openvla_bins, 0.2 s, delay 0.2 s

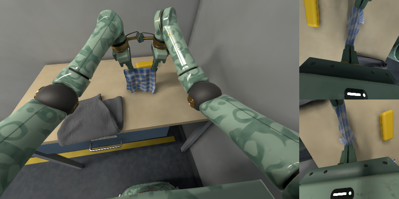R 24 -165 576, -17 51 84, -14 -86 50, 2. L -91 -153 563, 18 47 87, 15 86 -49, 2. Base. Head -6 52. Camera 1318, 0 -62 -79

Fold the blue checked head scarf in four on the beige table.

129 140 125 129 128 128 0 130 140 125 132 128 127 0 128 128 128 128 128
